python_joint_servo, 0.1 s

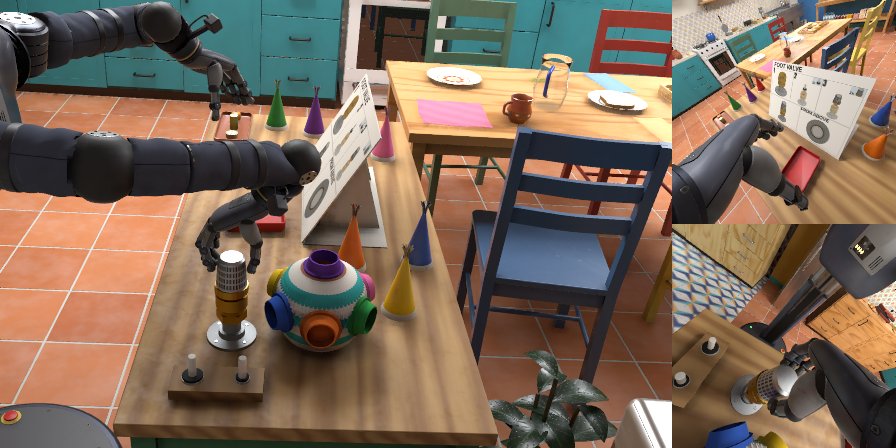R joints 89 3 -104 47 -56 107 43, 533 -44 953, 0 0 -100, -100 -2 0, 52, tips 15 13 125, 21 80 125, 4 81 126, -12 80 122, -28 82 110. L joints 80 66 -64 136 56 -115 129, 459 312 1099, 34 -14 -93, -38 -93 0, 96, tips 15 12 123, 21 -106 124, 4 -106 125, -13 -107 122, -28 -104 102. Torso joints 713. Base. Camera 742 -1024 1615, -3 87 -50, 99 8 7
right.servo_j([1.558, 0.048, -1.824, 0.814, -0.973, 1.861, 0.756])
right.gripper.move(0.052)
right.move_thumb(0.015, 0.013, 0.125)
right.move_index(0.021, 0.080, 0.125)
right.move_middle(0.004, 0.081, 0.126)
right.move_ring(-0.012, 0.080, 0.122)
right.move_little(-0.028, 0.082, 0.110)
left.servo_j([1.390, 1.156, -1.115, 2.366, 0.972, -2.009, 2.251])
left.gripper.move(0.096)
left.move_thumb(0.015, 0.012, 0.123)
left.move_index(0.021, -0.106, 0.124)
left.move_middle(0.004, -0.106, 0.125)
left.move_ring(-0.013, -0.107, 0.122)
left.move_little(-0.028, -0.104, 0.102)
torso.move(0.713)
base.move(0.000, 0.000, 0.000)

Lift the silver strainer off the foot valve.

right.servo_j([1.548, 0.202, -1.772, 0.964, -0.873, 1.638, 1.177])
right.move_thumb(0.015, 0.014, 0.125)
right.move_middle(0.004, 0.080, 0.126)
left.servo_j([1.390, 1.157, -1.114, 2.367, 0.973, -2.010, 2.251])
